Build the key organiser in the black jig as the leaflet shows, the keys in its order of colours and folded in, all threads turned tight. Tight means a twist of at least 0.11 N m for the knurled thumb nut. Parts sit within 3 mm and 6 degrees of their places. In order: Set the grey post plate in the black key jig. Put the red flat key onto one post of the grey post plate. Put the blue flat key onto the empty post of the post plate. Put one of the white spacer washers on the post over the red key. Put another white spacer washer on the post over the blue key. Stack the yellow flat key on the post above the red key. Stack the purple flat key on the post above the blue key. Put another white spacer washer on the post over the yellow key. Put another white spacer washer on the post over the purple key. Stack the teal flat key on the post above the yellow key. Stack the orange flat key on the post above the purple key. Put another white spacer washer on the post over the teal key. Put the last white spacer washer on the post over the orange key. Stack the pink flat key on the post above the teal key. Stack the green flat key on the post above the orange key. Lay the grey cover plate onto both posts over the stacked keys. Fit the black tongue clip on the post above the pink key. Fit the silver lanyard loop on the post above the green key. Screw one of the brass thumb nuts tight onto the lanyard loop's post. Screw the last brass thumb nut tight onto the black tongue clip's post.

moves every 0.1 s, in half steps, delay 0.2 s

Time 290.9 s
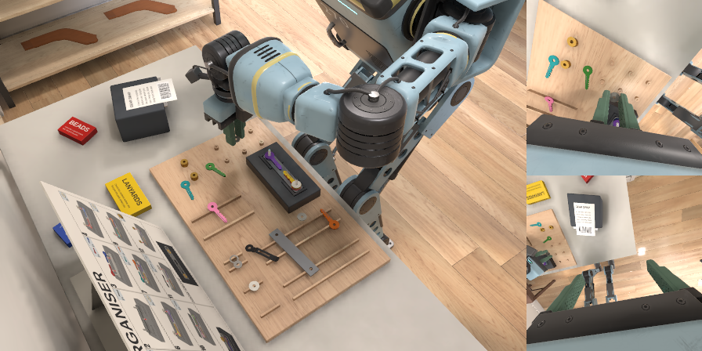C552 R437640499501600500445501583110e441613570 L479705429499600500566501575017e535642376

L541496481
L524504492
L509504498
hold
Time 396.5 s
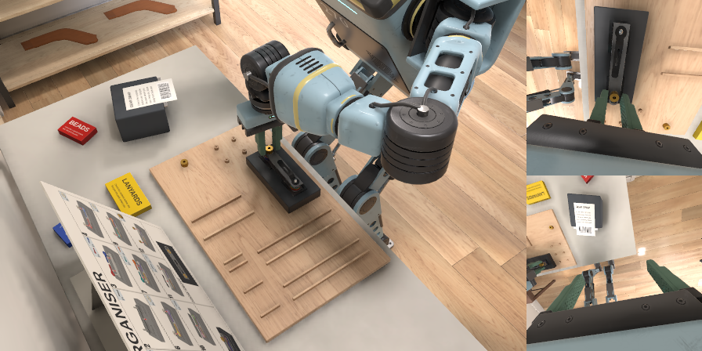C552 R437640499501600500445501583110e441612570 L494706423500600500410500457023e548642369

L500500500500566500500
L500500500500600500500e500500500
L500502500500614500500
L500502500500614500500
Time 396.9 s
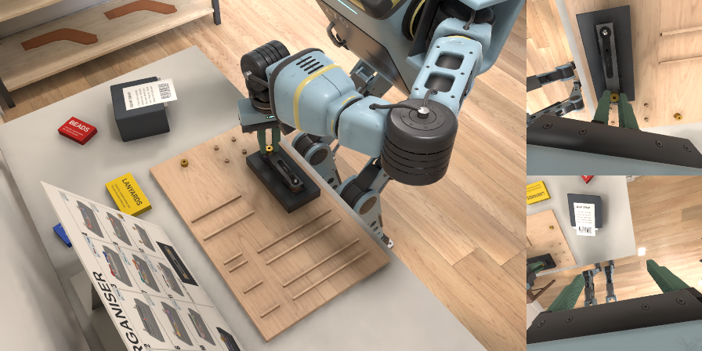C552 R437640499501600500445501583110e441612570 L494706423500600500401500488015e548642369

L500502500500614500500e498500501
L500502500500608500500
L500502500500590500500
L500502500500574500500
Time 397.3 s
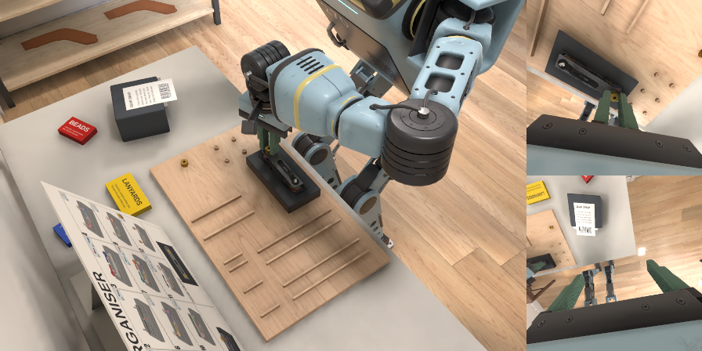C552 R437640499501600500445501583110e441612570 L494706423500600500426500567015e549642369

L500502500500566500500
L500502500500564500500e500498500
L500502500500566500500
L500502500500564500500
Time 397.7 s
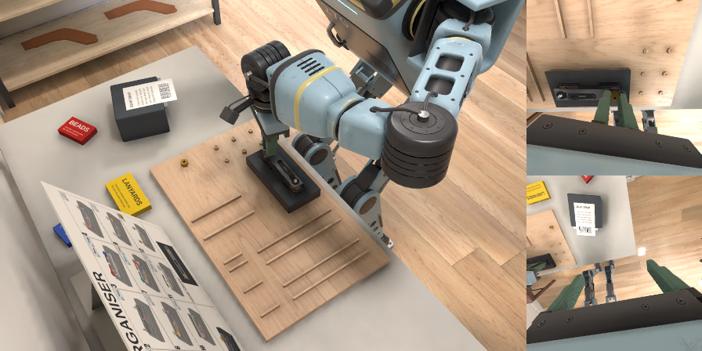C552 R437640499501600500445501583110e441612570 L494706423500600500472500596015e549643369

L500500500500564500500
L500500500500566500500
L500500500500566500500e500498500
L500500500500564500500
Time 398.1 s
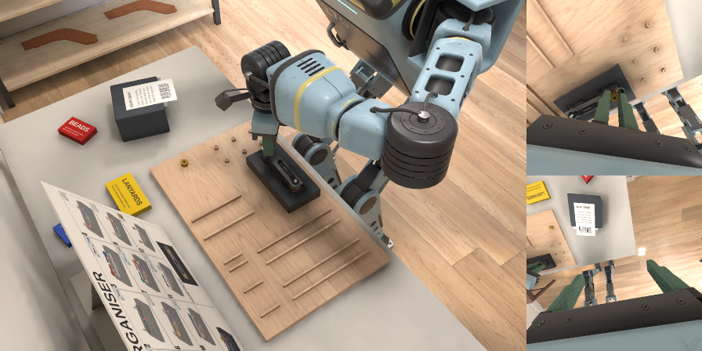C552 R437640499501600500445501583110e441612570 L494706423500600500521500598015e549644369

L500502500500564500500
L500502500500564500500
L500502500500564500500e500498500
L500500500500566500500
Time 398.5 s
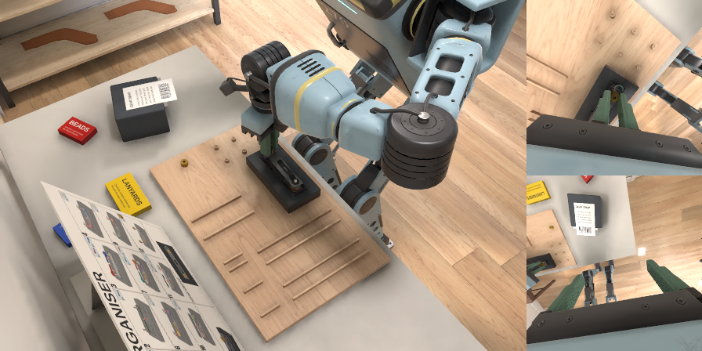C552 R437640499501600500445501583110e441612570 L494706423500600500565500576015e549644369

L500500500500566500500
L500500500500564500500
L500500500500564500500e500500500
L500500500500564500500
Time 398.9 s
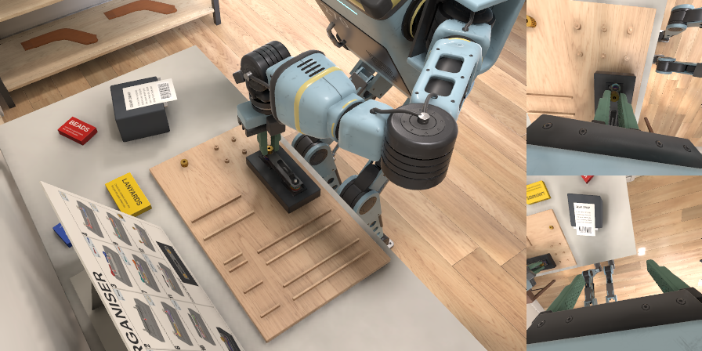C552 R437640499501600500445501583110e441612570 L494706423500600500591500542015e549644369

L500500500500566500500
L501500502500570500500e500498500
L501500502500584500500
L501500502500600500500
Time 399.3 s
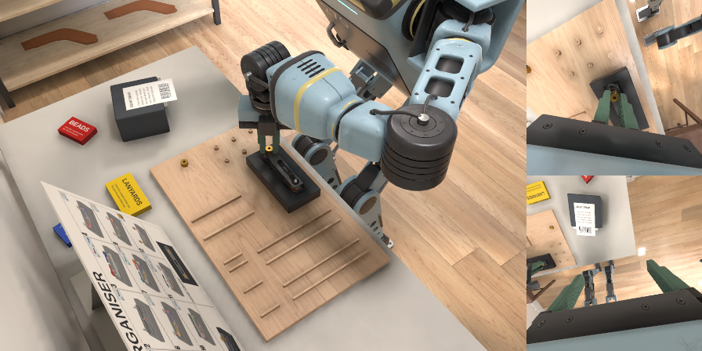C552 R437640499501600500445501583110e441612570 L494706423500600500599500489015e549645369

L501500502500608500500e500500500
L501500502500612500500
L501500502499614498500
L500500500500608500500e500502500
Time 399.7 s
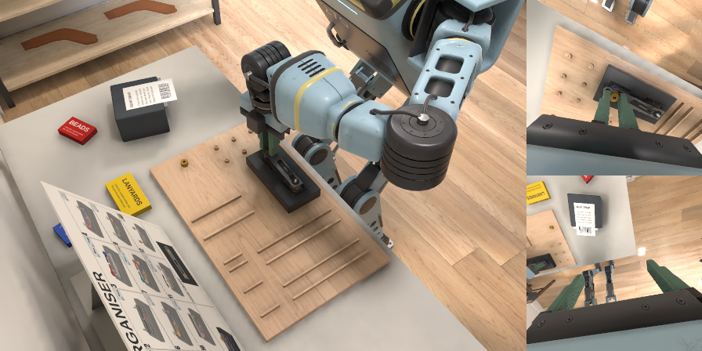C552 R437640499501600500445501583110e441612570 L494706423499600500573500431015e549645369

L497500500500568500500
L498500501500526500500
hold
hold
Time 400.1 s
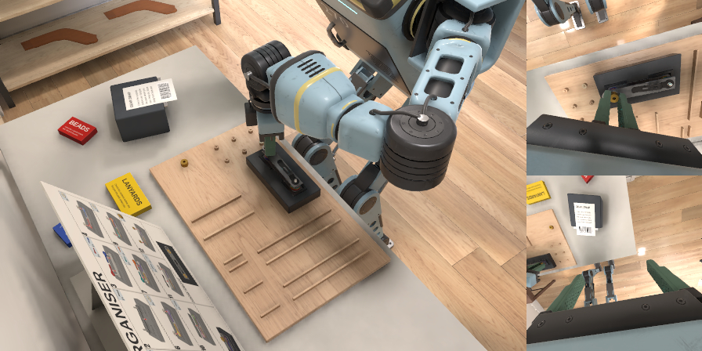C552 R437640499501600500445501583110e441612570 L495706423500600500510500400014e549645369

L498500501500530500500
L498500501500554500500
L498500501501542502500
hold
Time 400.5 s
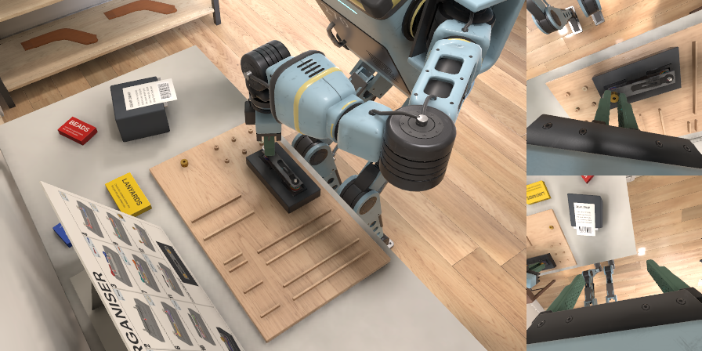C552 R437640499501600500445501583110e441612570 L495706423500600499495499400014e548645369

hold
hold
L498500501500532500500e498494501
L498500501500556500500
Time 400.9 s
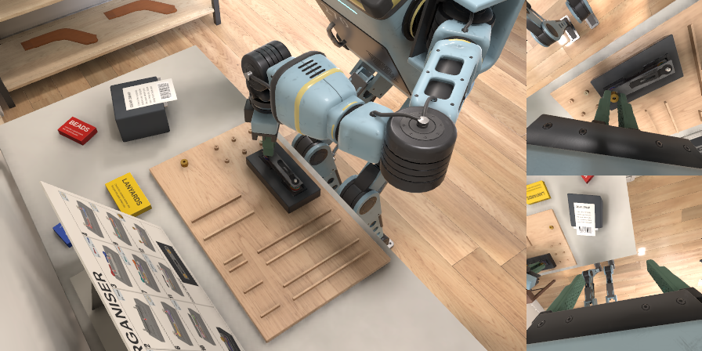C552 R437640499501600500445501583110e441612570 L494706423500600500484500401014e549646368

L498500501500542500500
hold
hold
L500500500500504500510
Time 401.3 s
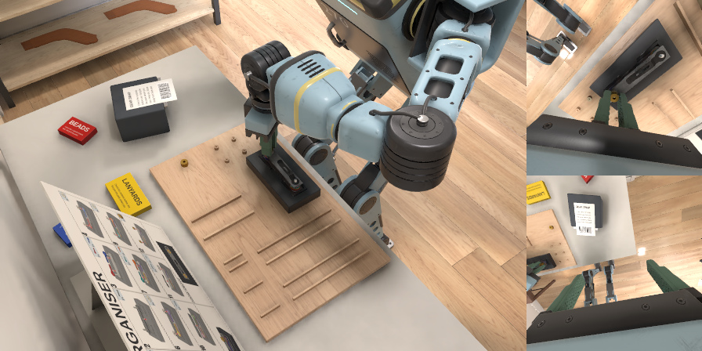C552 R437640499501600500445501583110e441612570 L494706423500600500460500408014e549645369

hold
hold
L500500500500500500500
hold
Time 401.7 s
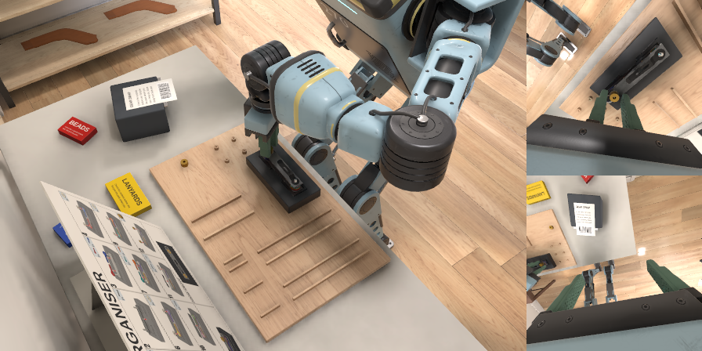C552 R437640499501600500445501583110e441612570 L494706423500600500458500409024e549645369

hold
L500500500500460500500
L500500500500420500500e500496500
L500500500500406500500
L500500500500404500500
L502500499500404500500e502500499
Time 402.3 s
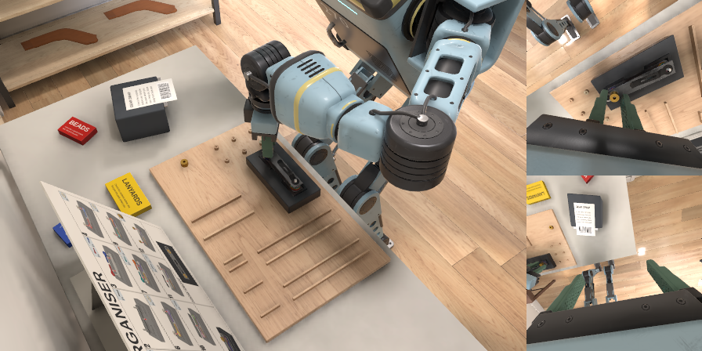C552 R437640499501600500445501583110e441612570 L494706423500600500485500401024e549645369

L502500499500402500476
L500500500500396500500e502496499
L500500500500388500500
L500502500500384500500e500496500
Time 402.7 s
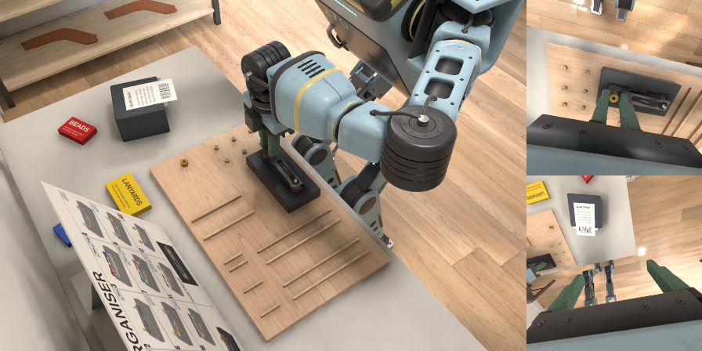C552 R437640499501600500445501583110e441613570 L494706423500600500563500422015e549645368

L500500500500380500500
L502500499500382500500
L502500499500382500500e501496502
L502500499500382500500
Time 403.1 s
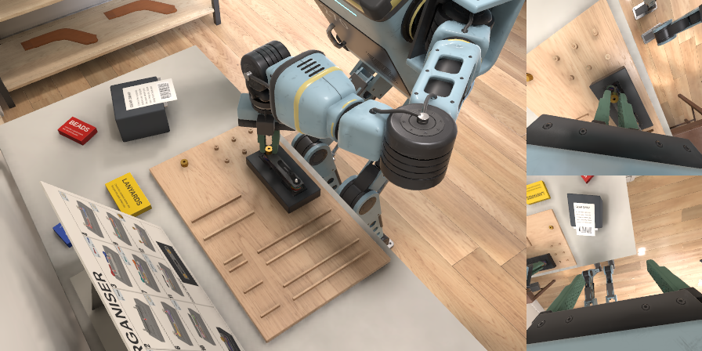C552 R436640499501600499445501583110e441613570 L494706423500600500600500497014e549644369

L502502499502380499500e498494501
L503504500500380497500
L502500499499382498500
L503500500500382500500e501494502
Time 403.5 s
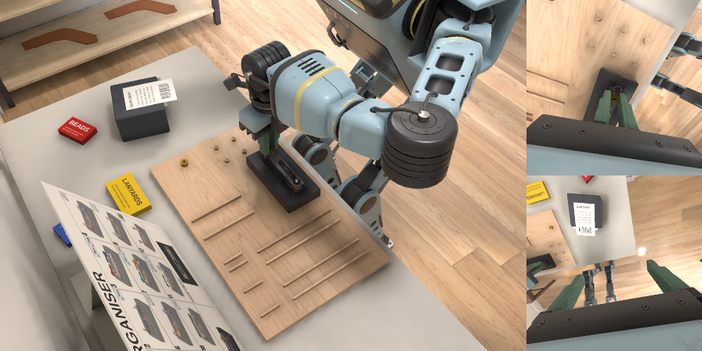C552 R437641499501600500445501583110e441612571 L494706423499600500565500576014e549644369

L503500500500382500500
L501502502502382499500
L501502502502384499500e497498500
L501500502502382499500
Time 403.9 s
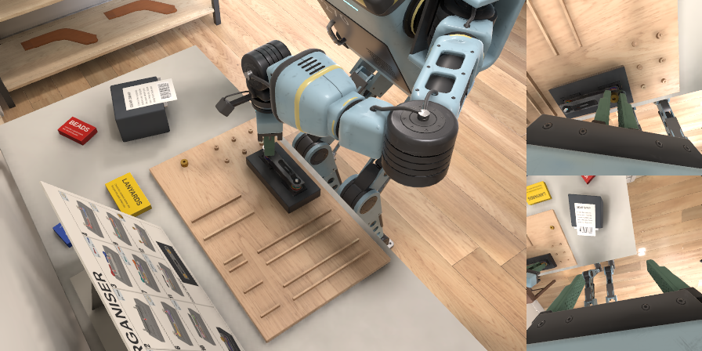C552 R437640499501600499445501583110e441611571 L494706423499600500483500599014e549643369

L502500503500382500500
L501500504500384500500e498496501
L500500503500382500500
L500500503502384499500e500494500
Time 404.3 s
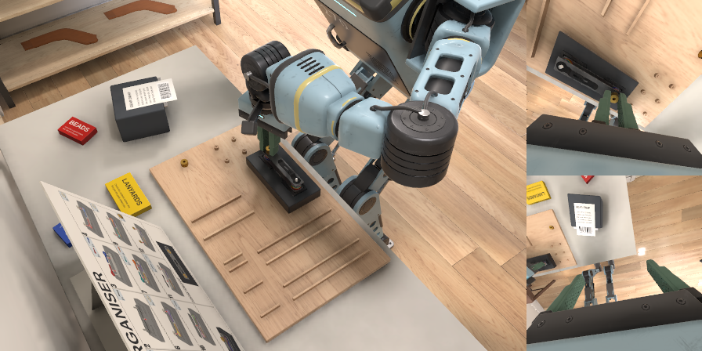C552 R437640499501600499445501583110e441613570 L494706422499600500413500550014e549643369

L501500502500392500500
L500500503500432500500
L500500503500476500500
hold
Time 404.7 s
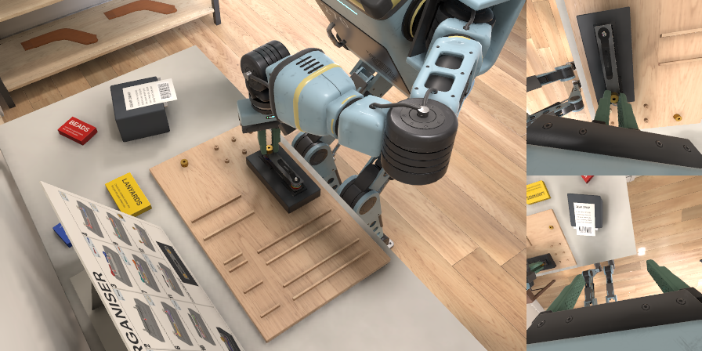C552 R437640499501600500445501583110e441612570 L494706423500600499404500472014e548642369

hold
hold
L498500501501524502500
L500500503503548500500
L500500503502556499500e500496500
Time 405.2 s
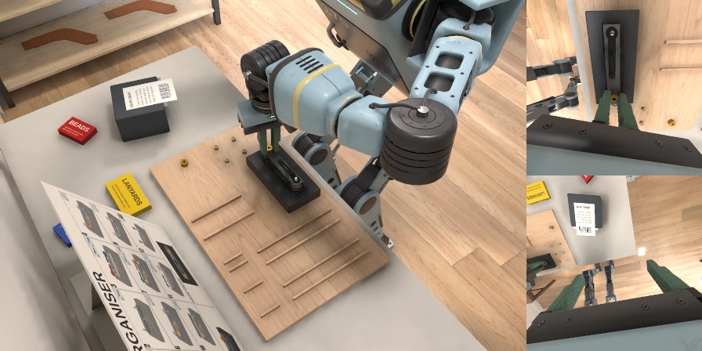C552 R437640499501600500445501583110e441612570 L494706423500600499406500467014e548642369

L500500503500556500500
L500500503500558500500
L500500503500558500500
L501500502502558499500
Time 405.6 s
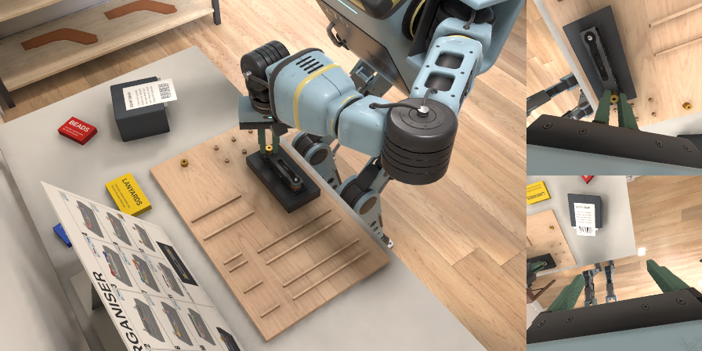C552 R437640499501600499445501583110e441612570 L494706423500600500400500503014e548642369

L501500502502556499500
L501500502502556499500e502500499
L501500502500558500500
L501500502500558500500
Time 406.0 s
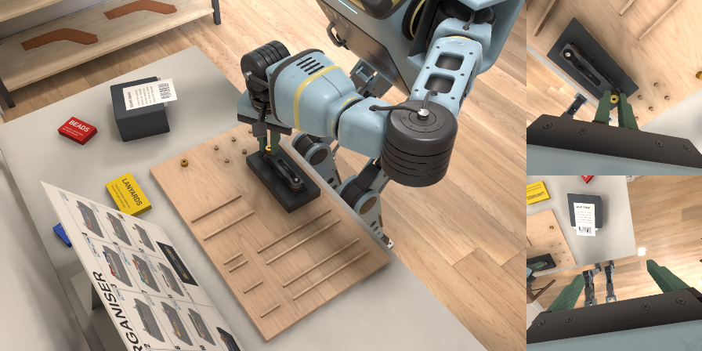C552 R437640499501600500445501583110e441612570 L494706423500600500410500543014e549643369

L501500502502558499500
L501500502500556497500e497494502
L503500500499556498500
L503500500500558500500
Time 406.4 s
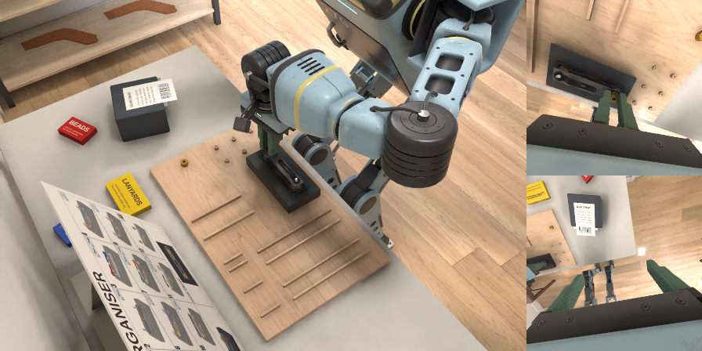C552 R437640499501600500445501583110e441612570 L494706423499600500435499576014e549643369

L503500500502556499500
L503500500500556497500
L503502500500556500500
L503502500500556500500
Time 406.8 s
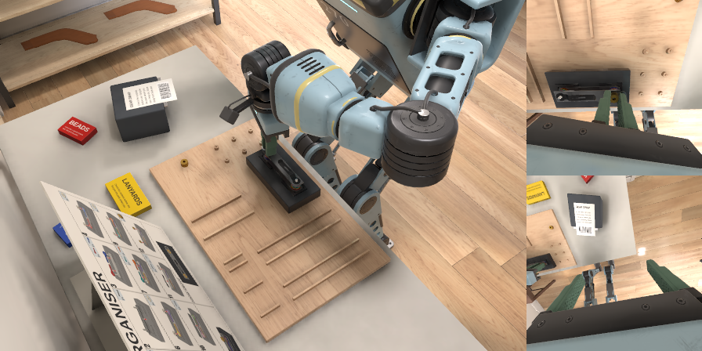C552 R437640499501600500445501583110e441612571 L494706423499600500472500596014e549643369

L502500499502558499500e502498499
L502500499502558499500
L502500499500556500500
L502500499500556500500
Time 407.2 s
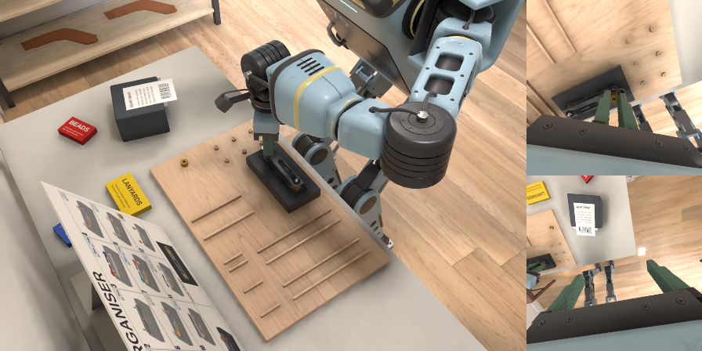C552 R436640499501600499445501583110e441612571 L494706423500600500513500599014e549643369

L502502499500556500500e502500499
L502502499500556500500
L502500499500556500500
L502500499500556500500
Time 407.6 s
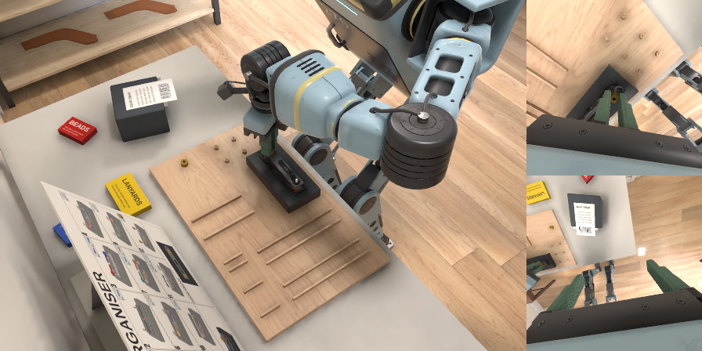C552 R437640499501600499445501583110e441613570 L494706423500600500552500585014e549644369

L502500499500554500500e501496502
L502500499500556500500
L500502497499558498500
L500502497499556498500
